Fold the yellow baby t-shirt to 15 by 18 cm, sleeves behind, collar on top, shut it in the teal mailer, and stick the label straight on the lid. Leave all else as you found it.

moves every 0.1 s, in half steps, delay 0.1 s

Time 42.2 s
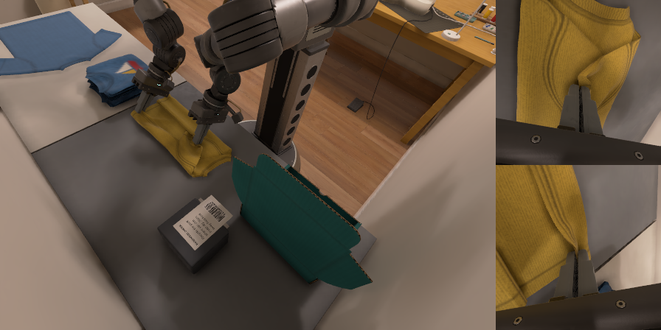C554 R426650405452574453447433448002e418555458 L477649376465587465438450439002e506550353

hold
R503500503 L501500502
R505500505 L505500503
R508500508 L509500506
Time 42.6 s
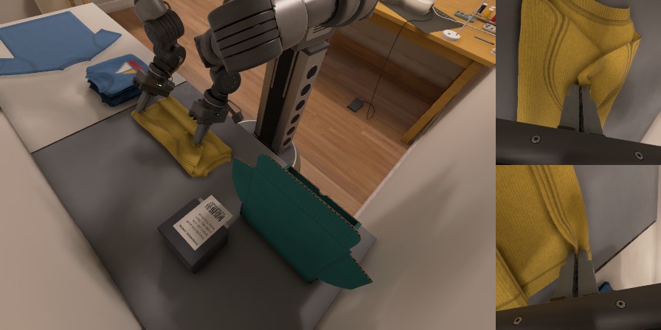C554 R427650405452574453447433448002e418555458 L477649376465587465438450439002e506550353

R510500509 L510500509
R508500508 L510500511
R507500506 L506500508
hold
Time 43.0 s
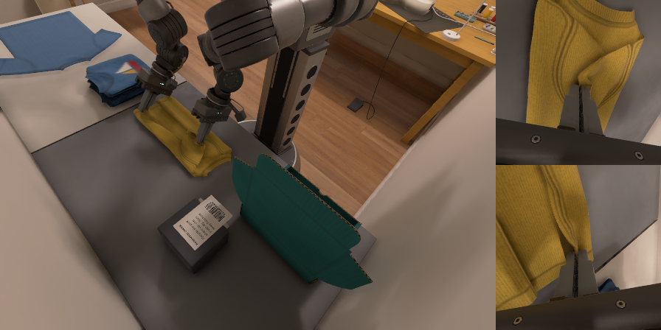C554 R428650407452574453447433448002e419556457 L479649378464587466438450439002e505550354

hold
hold
R500498500500500500510 L502500501500500500510
R499496502500500500509 L502500501500500500511
hold
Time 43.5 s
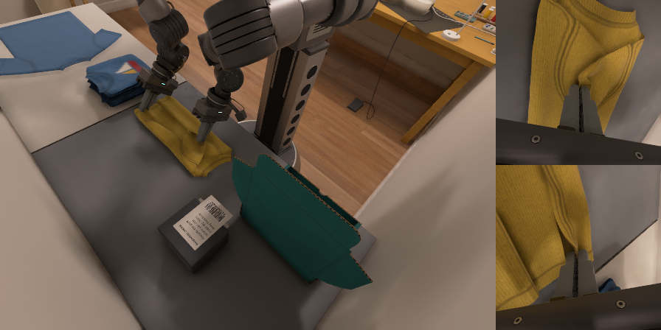C554 R429650407452574454447433448002e419556457 L480649378465587465438451439002e504550355

L500498500
hold
R500500500500500500506 L499498502500500500507
R500498500
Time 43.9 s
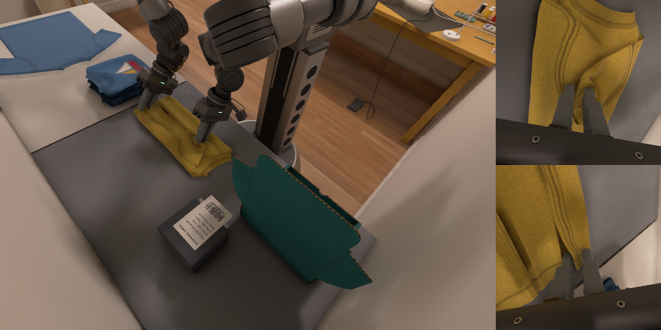C554 R429650407452574454447433448011e419556457 L480649378465587465438451439013e504550355

R500496500500500500505 L500498500
R503496503 L501494502
R508492508 L507488506
R513484514 L511480511e479466525
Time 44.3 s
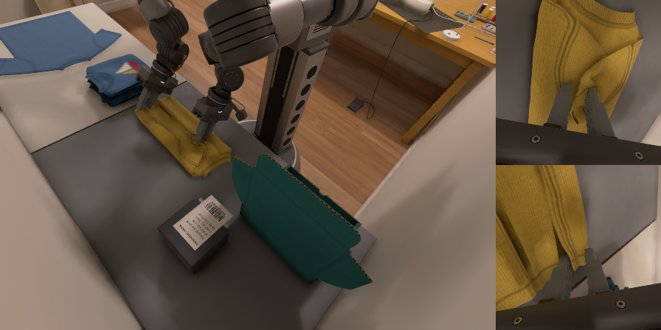C554 R429649407452574454447433448018e419555457 L480648378465587465438451439020e504549355

R518478517 L515474514500500500503e472454536
R520476520 L514472516e473456538
R520480520500500500503e523474477 L515476514500500500504e479470532
R515484514e525472476 L514482510e486482521
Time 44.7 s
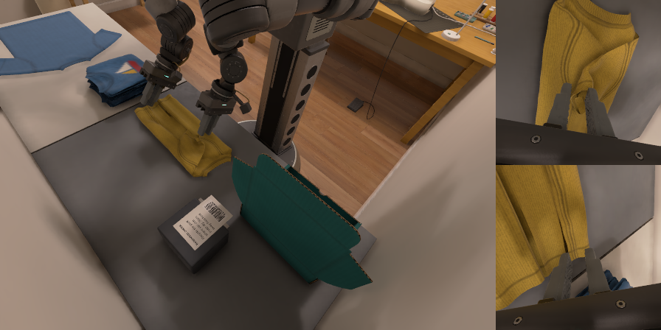C554 R432645411452574453447433448018e421552455 L483643381464587466438450439023e499541361

R510488509e522476481 L509486506e493488512
R505494505e514484487 L505494505
Re506494493 L501498502
hold
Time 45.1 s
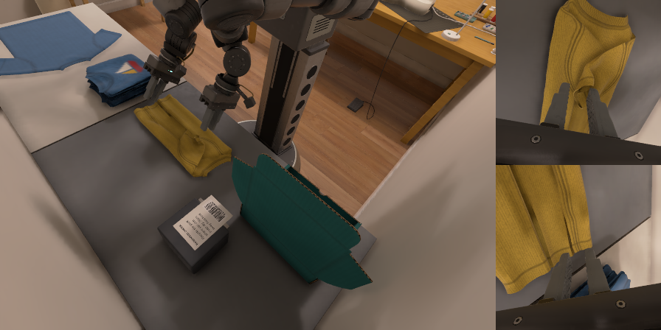C554 R435643413452574453447433448018e425547451 L485640383464587466438450439024e498538364

hold
hold
R502500501
hold
hold
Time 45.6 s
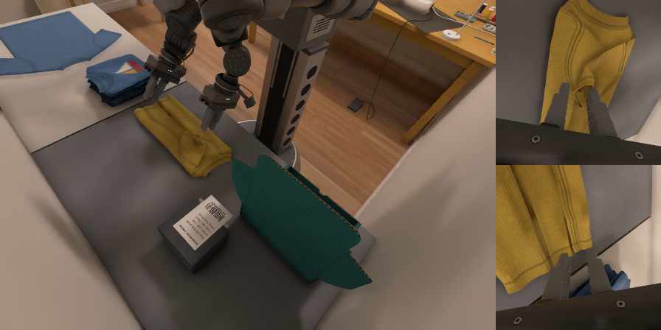C554 R435643413452574453447433448021e425547451 L485640383464587466438451439024e498538364

hold
R499500502500512494500 L490502491507500489495
R499502502501524488500e510486492 L479502480515500481490
R498502499502530484500 L464502465522500479500
R497502497502530484503 L457500459525500478496
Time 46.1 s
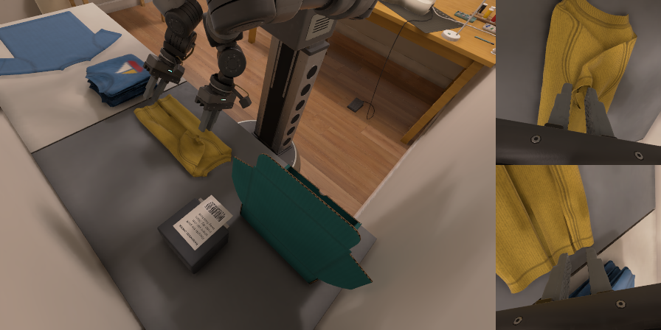C554 R435643414452577457440436453021e426546450 L482641381471591470435458437014e504537356

R494502500502530484500 L458498464525500478500
R494500500502530484500 L465500476522502479500
R494500498502530484500 L481508487514502485500
R495500497502528484500 L493518494508500492500
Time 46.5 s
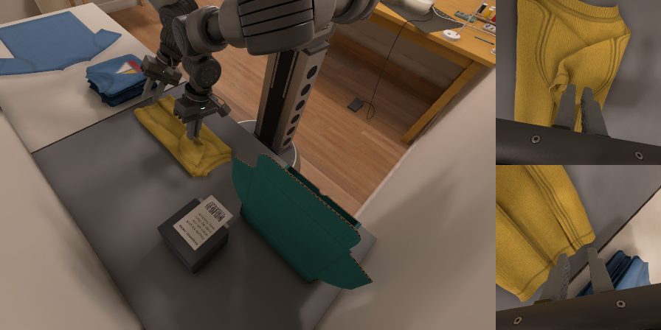C554 R434643413453583470423444467024e425545451 L474641374486598486430480432009e516537346

R493502496502528484500 L499530498505500495500
R493500496502528486500 L501536498505500495500
R491500494502530486500 L500532500505500495500
R491500494500530484500 L501526502505500495500
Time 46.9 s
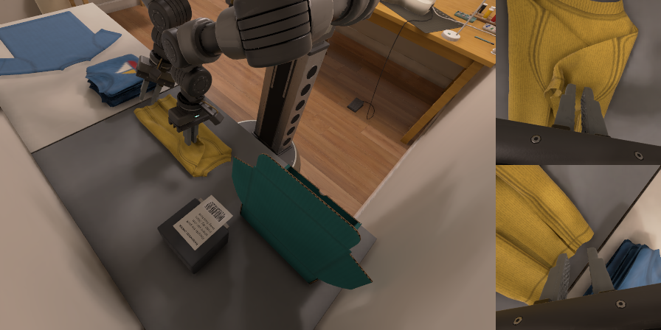C554 R432643412457588480413454484024e423545453 L473646373492599491428488431009e515542346

R491500494500530484500 L503514503503500497497
R491500494502528484503 L505504505
R492500492502528484500 L510498511e500494500
R494500492502530484500 L515498514499500502507e502494499
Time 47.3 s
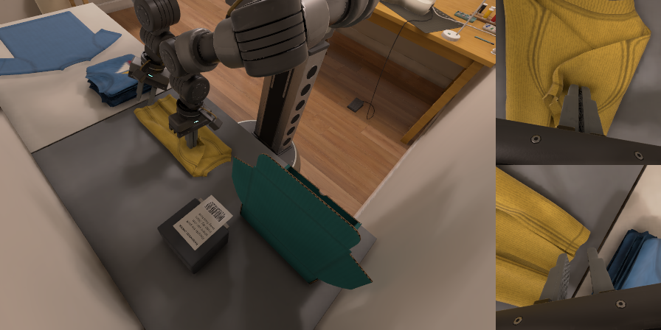C554 R431644411465593490406465504024e421546455 L474650373494600494428491431003e515545346

R494498492502530486500 L520500518e502496499
R493498494502528486500 L522500518
R493500494500528484500 L521500520
R493502494500530484500e495504505 L523500521
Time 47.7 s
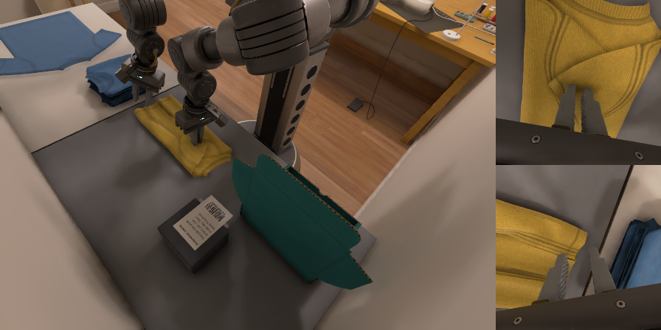C554 R429643409474597498406475524027e420547456 L477650377493600493428491431009e515544346

R496500493502530484500e500494500 L521500520
R498498493502528486500e505490495 L520500518
R498498493502528486500 L518502517
R497498495502528484500 L511496513500500500505
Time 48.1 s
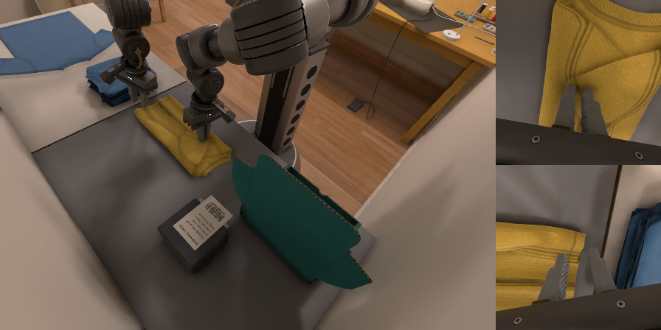C554 R428644408486599503411486544027e420547456 L482650381493600493428491431009e515545346

R499502498500530484500 L507482512
R499500498500530484503 L504464509501500498504
R501498498502530484500 L502458509
R502498499502526486500 L500460506500500500500
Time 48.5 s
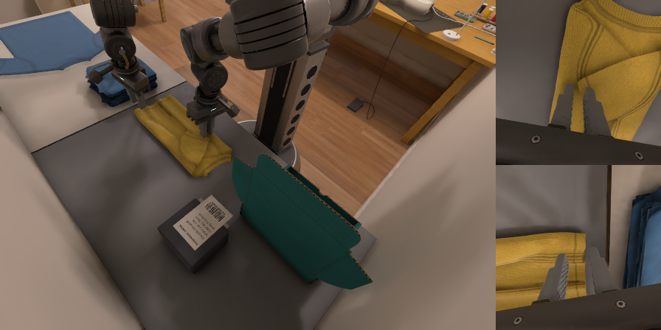C554 R428643407499600505422496562028e418549457 L484646384494600493428491431014e515542346

R502500499500516492500 L501476504
L500490500
hold
hold
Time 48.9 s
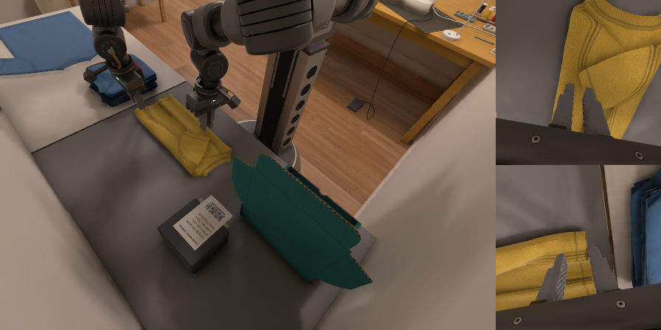C554 R428643407506600506430500572030e417551458 L484641385494600493428491431013e515537347

hold
hold
L497500503496512499500
L495500505494526498503
L489500510492532498500
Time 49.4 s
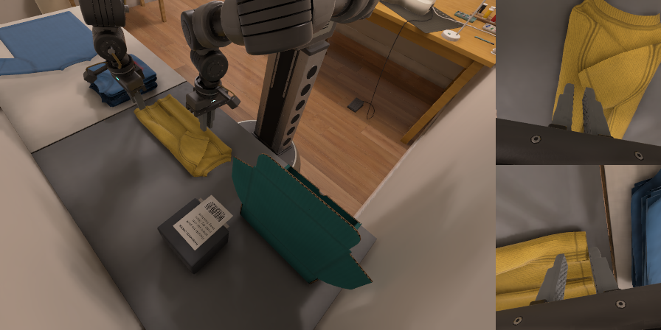C554 R428643407506600506430500572030e417551458 L484641385494600493426491433013e514537347

L486502515492532498503
L480502521492532498500e464492534
L477502525492532498500
L471502530492532500500
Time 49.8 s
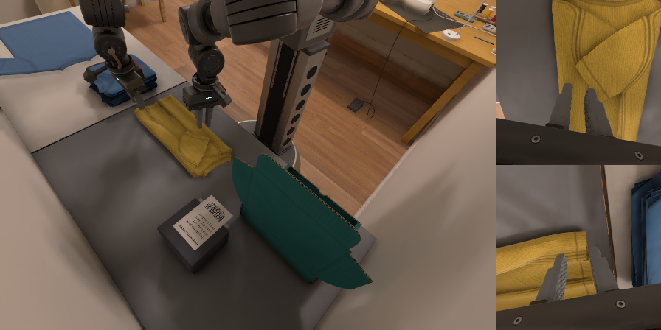C554 R428643407506600506430500572030e417551458 L481641388493599489412489453017e509537352

L468502533492530500500
L466502534492532498503
L465502536492532498504
L462504540492532498500
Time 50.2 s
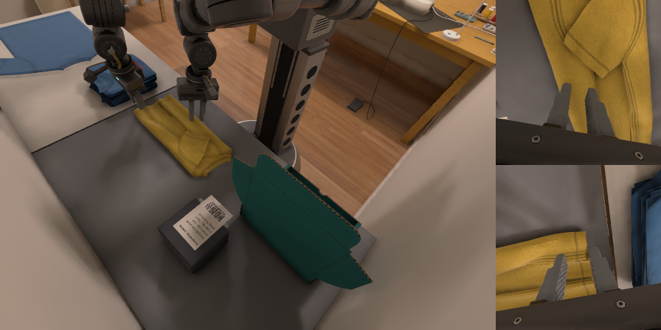C554 R428643407506600506430500572030e417551458 L474642394491598485404488476020e500537361

L459504543492532498500
L459504543492532498500
L461504543492530500500e466496557
L461504543492530500503
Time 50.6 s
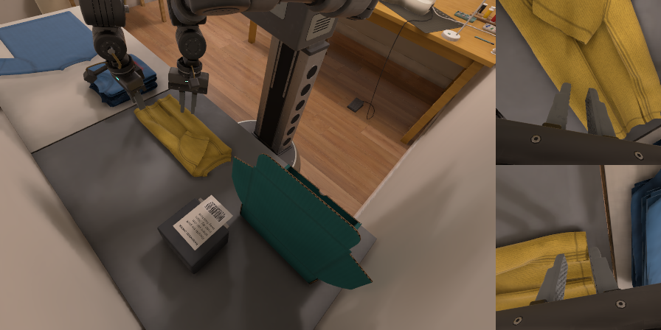C554 R428643407506600506430500572030e417551458 L466643403489598481401489500021e492537372

L460502541492532498500
L461502539492532498500e475516545
L462504540492532498500e481522534
L465504536492532500500e482520537
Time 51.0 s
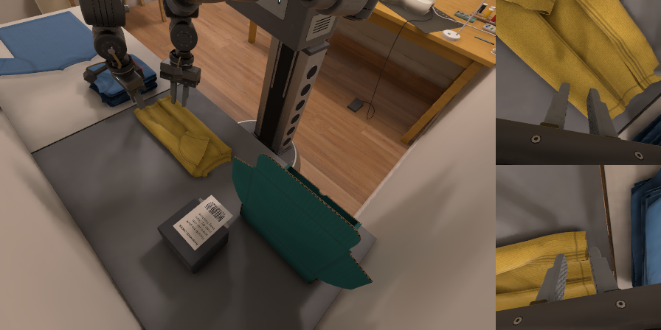C554 R428643407506600506430500572030e417551458 L458643412486597479403491523024e486538383

L468504535492532500503e483512539
L471502532492530498500e488510530
L474502528492530498500e489520524
L478502521492532498500e493512517
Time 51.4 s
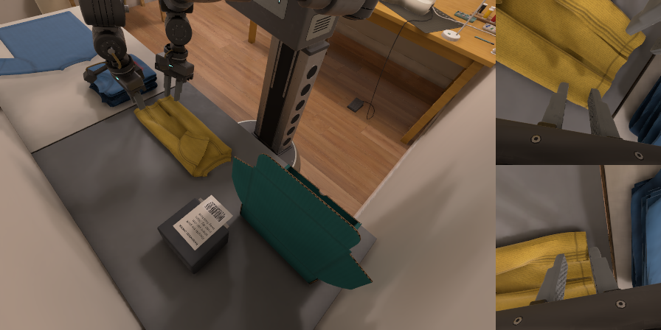C554 R428643407506600506430500572030e417551458 L451644419482596477411494546027e483542391

L481500518492532500503e492504523
L486500513492532500500e495494517
L494500509494530498500e496496514
R502500501 L497500503496518499500
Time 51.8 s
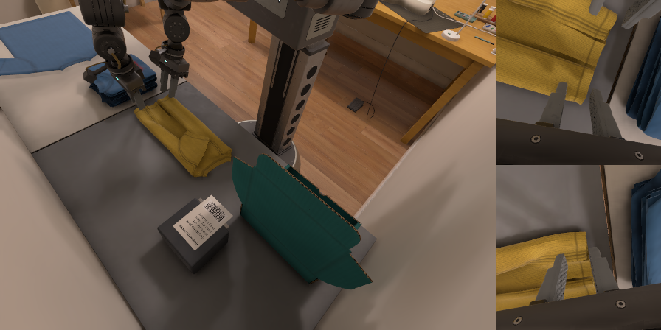C554 R428643407506600506430500572030e417550458 L447644423477594476424498565030e482543396

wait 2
L500500500500500500500
hold
R500502500 L500502500
R500512500 L499510498
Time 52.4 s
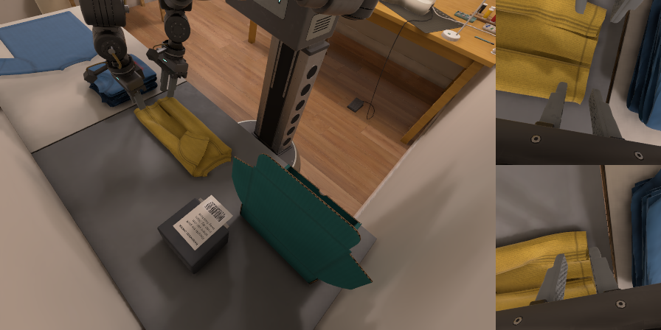C554 R428643407506600506430500572030e417551458 L446644424476594476430500571030e481543396

R500526500 L499520498500500500503e500526494
R502532501 L497524495e501532490
R500530500 L497524495e499526498
R501518498 L499514498
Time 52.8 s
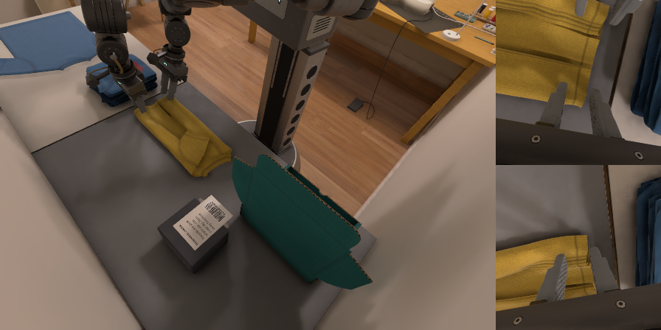C554 R428648407506600506430500572030e418554458 L446648423476594476430500572031e481547395

L502504501500502500500
hold
hold
L500500500
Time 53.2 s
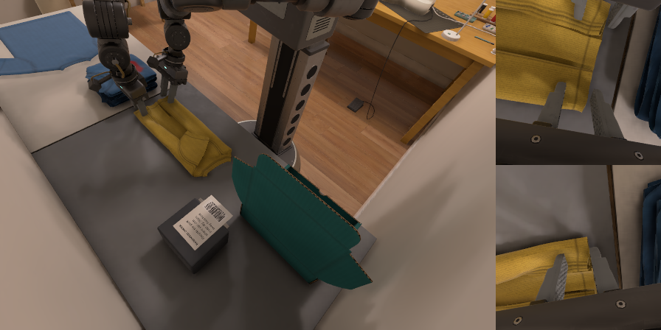C554 R428650406506600506430500572030e418555457 L446650423476594476431500572033e481548395

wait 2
R499500502 L500500500
R499504502 L500502500
R500506500 L498504499
R502506501 L498506499
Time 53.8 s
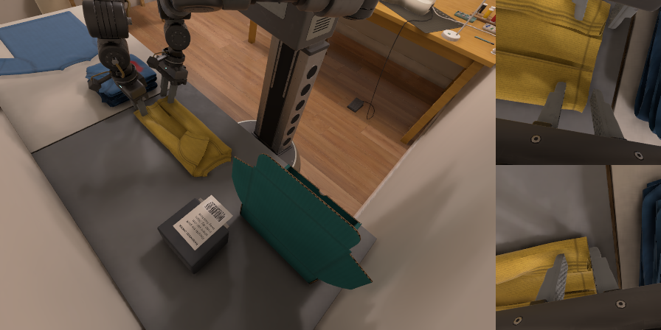C554 R428650407506600506430500572030e418556458 L446650423476594476431500572033e481548395

R502506501
R500506500 L501504498
R500504500501500498496 L499504498500500500494
R500504500
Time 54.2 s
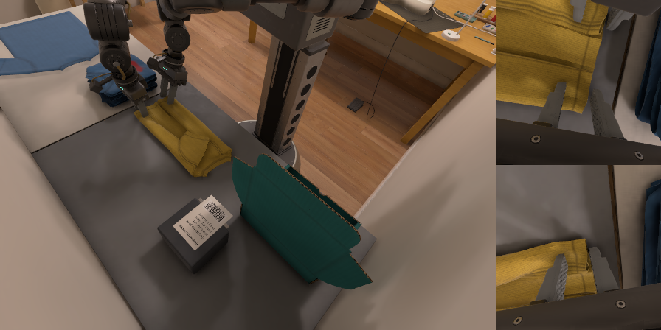C554 R428652407506600506430500572030e418556457 L445651423476594476431500572033e481549395

R500504500 L500500500
hold
R499504502499500502494 L500500500500500500493
R499506502 L498504499
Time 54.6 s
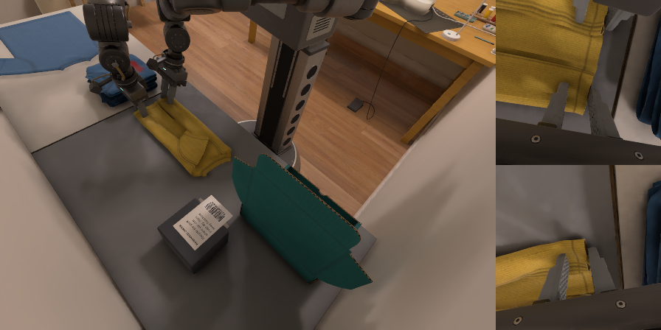C554 R428652406507600506430501572026e419557457 L445651422476594476431500572027e481549395

hold
L498504499
R499506502502500501494 L498504499500500500495
hold
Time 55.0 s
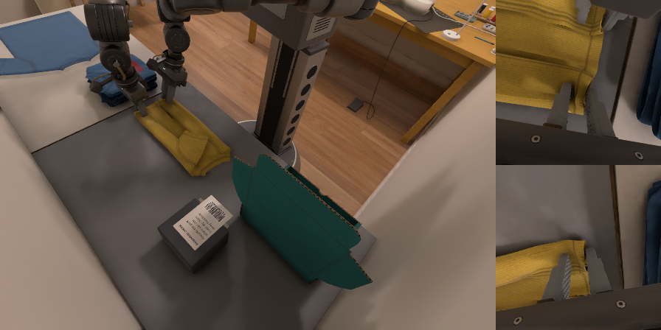C554 R428652406506600505430501572021e418557458 L445652422476594476431500572020e481550395

L500504500
hold
R499506502502500499495 L498506499500500500495
hold
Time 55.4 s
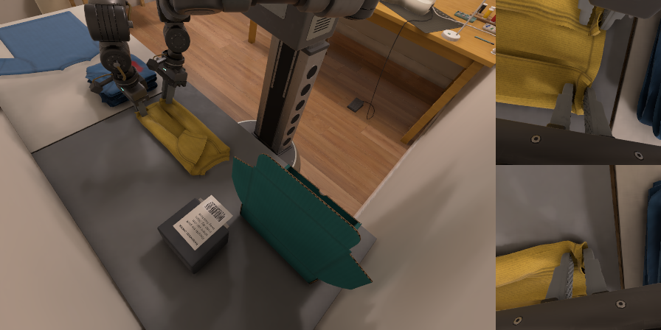C554 R428652406506600505430500572015e419557457 L445652422476594476430501572016e481550395

hold
hold
R499506502500500500496 L500504500502500501496
hold
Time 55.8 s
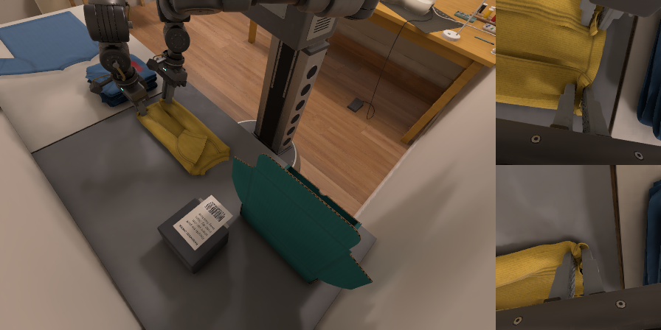C554 R429652406507600506430500572011e419557457 L445652422476594475430501572011e481550395

L498506499
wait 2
R498508501
hold
R498506501502500501490
hold
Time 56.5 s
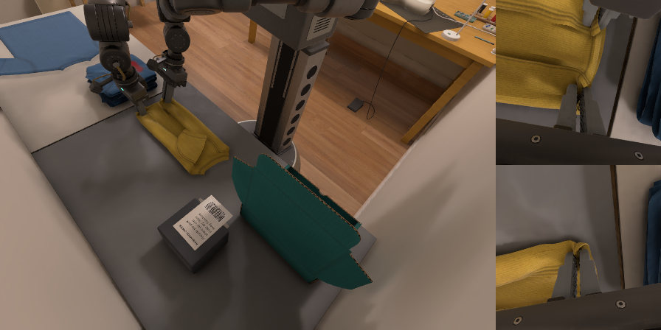C554 R429652406507600505430501572006e418557457 L445652422475594476430500572007e481550395

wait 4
R499508502
hold
hold
R498506501
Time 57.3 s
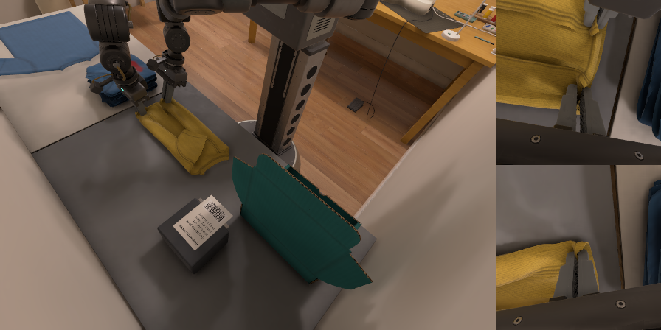C554 R429652406507600506430500572003e419557457 L445652422475594476430500572007e481550395

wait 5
R499508502
hold
hold
R498506501
hold
hold
hold
R499508502
hold
hold
R498506501
hold
hold
hold
R499508502
hold
hold
R498506501
hold
hold
hold
R499508502
hold
hold
R498506501
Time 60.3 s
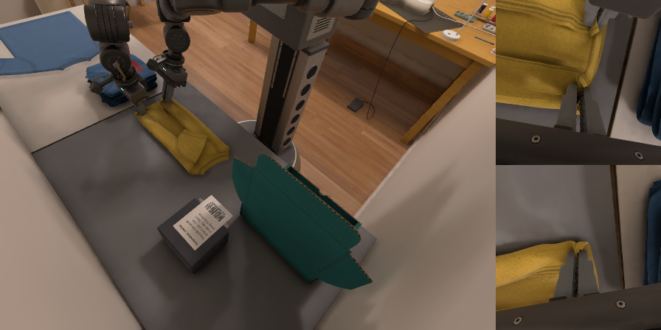C554 R429652406507600506430500572003e419557457 L445652422475594476430500572007e481550395

hold
hold
R499508502
hold
hold
R498506501
hold
hold
R499508502
hold
hold
R498506501
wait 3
R499498502 L498498499
R499488502 L501490498
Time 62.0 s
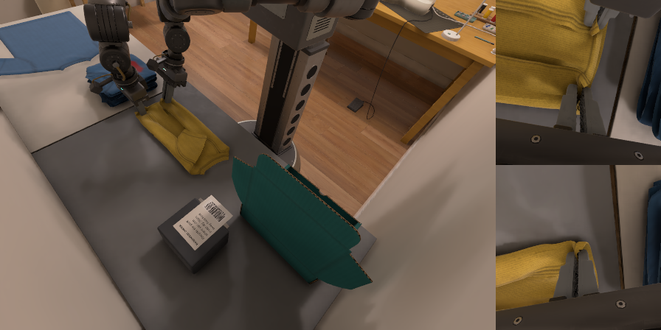C554 R429652406507600506430500572003e419557457 L445652422475594476430500572006e481550395

R501478498 L501480496
R503470495 L505470495500498500495
R510466492e504468493 L508464494
R513464491e511460490 L511464490500500500500
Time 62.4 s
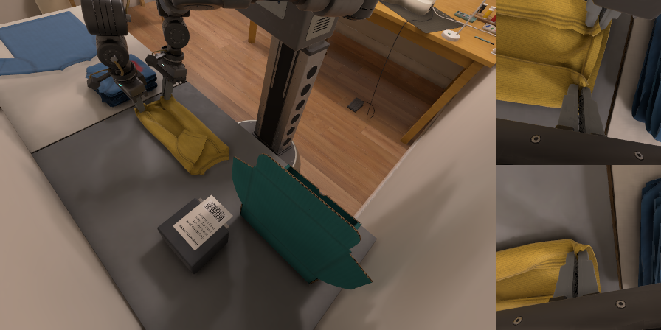C554 R429647406507600506430500572003e418554457 L446647421476594476430500571003e482547394

R514462487 L514464485
R517462484 L517462484
R520464480 L520464480
R523464477 L523466477
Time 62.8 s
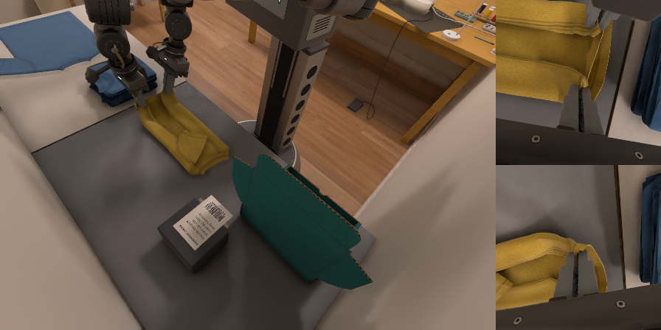C554 R432639403506600506430500572003e421547455 L449639418475594476430500572003e484540390

R526466474e527470478 L526466474
R529468470e534466474 L529468470
R531472469e536472472 L529472468
R534474468 L531474469
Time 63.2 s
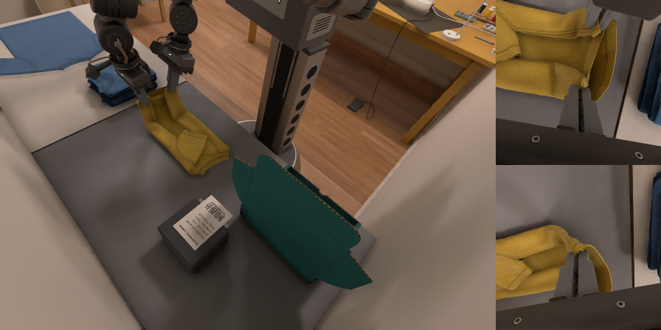C554 R438632397506600506430500572003e426541451 L454632413475594476430500572003e487534383

R532478467 L531478469e523460475
R532480467 L532482467e523454483
R531484469 L532484467e524462480
R530488473 L531488471
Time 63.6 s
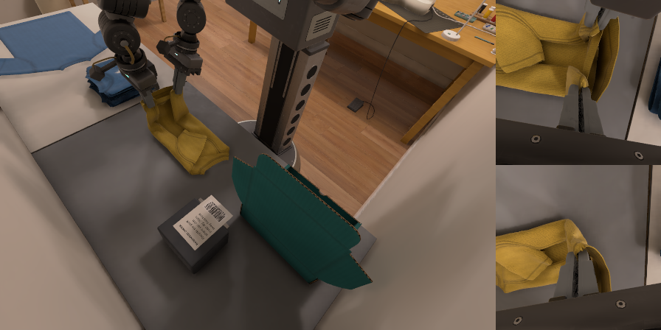C554 R444627390507600506430500572003e434538445 L461627406475594476430500571003e492526378

R525492476 L525492476
R520494480 L520494480
R511498489 L511498489
hold
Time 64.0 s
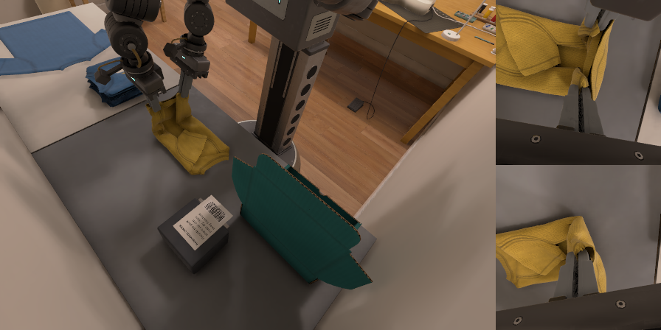C554 R449626385506600506430500572003e441538440 L466625401476594476430500572003e496523372

hold
hold
hold
R500500500
R498500501 L498500501 B500500501
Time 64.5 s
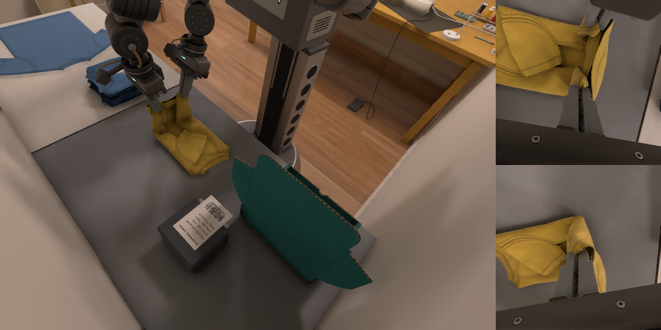C554 R449626385507600506430500572003e441538440 L466626401476594476430500571003e497523372

R497500503 B500500502
R497500503500502500500 L497500503500502500500 B500500504
R497500503 B500500507
R497500505 L497500503 B500500509
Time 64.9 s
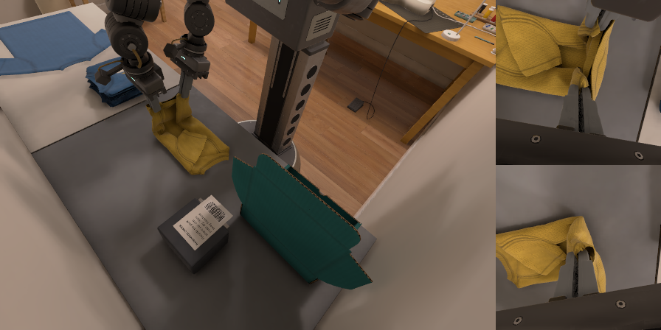C554 R449626385507600506430500572003e441538440 L466626401476594476430500572003e497523372

R494500507500502500500 L495500505500502500500 B500500510
R489498510 L492498508 B500500511
R486498513500504500500 L489498511500504500500 B500500513
R486500515500504500500 L488500513500504500500 B500500514
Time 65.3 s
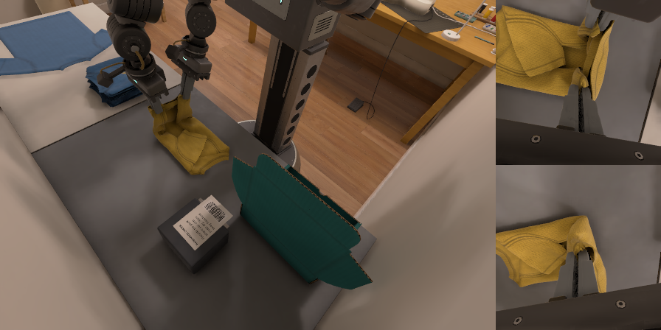C554 R451626384506600506429500571003e440538438 L467625399476594476429500570003e500523372

R486500515500504500500 L488500515500506500500 B500500516
R481500516500506500500 L486500515500506500500 B500500517
R480500520500506500500 L484500514500506500500 B500500518
R477500523500506500500 L481500518500506500500 B500500519
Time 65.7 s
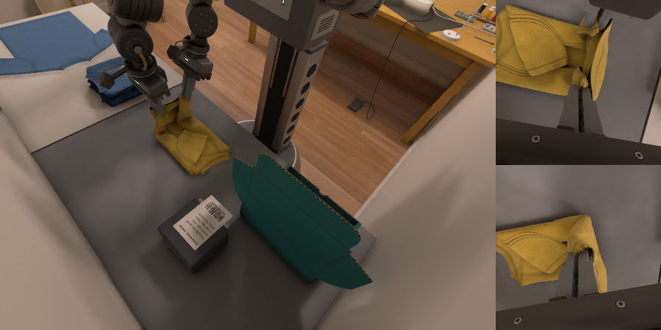C554 R452626382506600506428500570003e437537436 L468625399477594476428500570003e503524372

R475500522500506500500 L478500519499506502500 B500500521
R475500524500508500500 L478500519499508502500 B500500522
R474500526500508500500 L478500521500508500500 B500500522
R472500526500508500500 L477498523500508500500 B500500523
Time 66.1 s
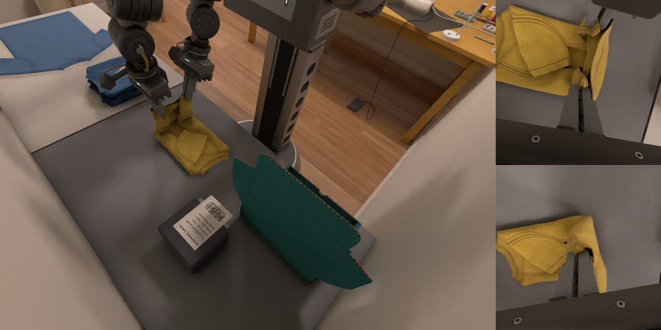C554 R453626382506600506428500569003e433537434 L469626398476594475428500569003e507524372

R470500527502508501500 L475498524500508500500 B500500524
R469500529502510501500 L475500524502508501500 B500500524
R469498529500510500500 L475500524502510501500e486496521 B500500524
R467498530500508500500 L473500524500510500500e484496523 B500500525
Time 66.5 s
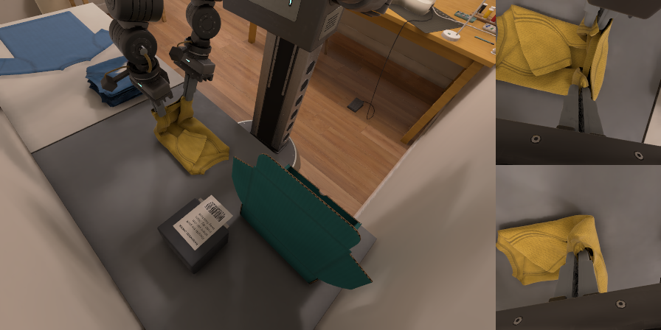C554 R453626381506600507427499569003e429537431 L469625397477594475427500568003e512525373

R466500532500508500500 L472500526500510500500 B500500526
R467500530500510500500 L472500526500510500500 B500500525
R467500530500510500500 L472500526499510502500 B500500524
R466500532500510500500 L472500526499508502500 B500500524
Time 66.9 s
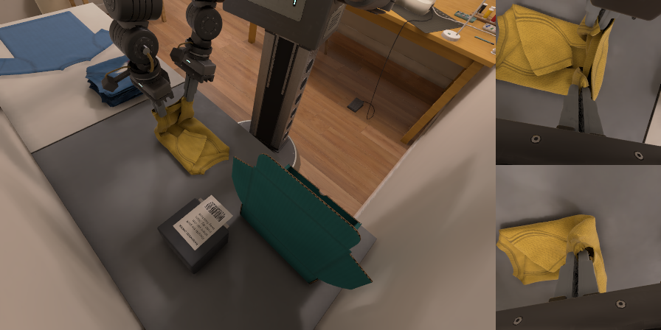C554 R454626381506600506427500568003e425537428 L470626397477594475427500568003e517525376

R467500530500510500500 L472500526500508500500 B500500523
R467500530500508500500 L472498526500510500500 B500500523
R467500529502508501500 L472498526500510500500 B500500523
R470500527502508501500 L475500524500508500500 B500500522
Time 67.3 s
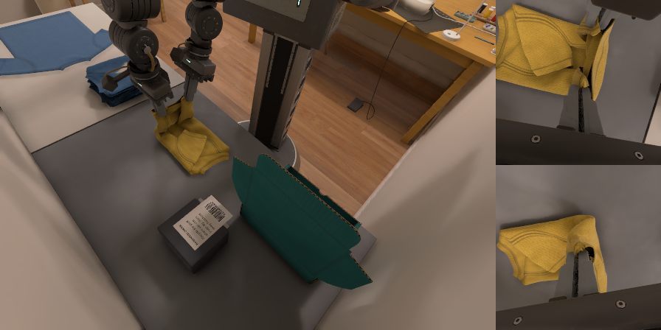C554 R454626381506600506427500568003e420537426 L470626397477594475427500568003e520526378

R470498527500508500500 L475500522500508500500 B500500521
R470498527500508500500 L475500522500508500500 B500500519
R472500528500510500500 L475500522500510500500 B500500518
R472500526500508500500 L478500521500508500500 B500500518
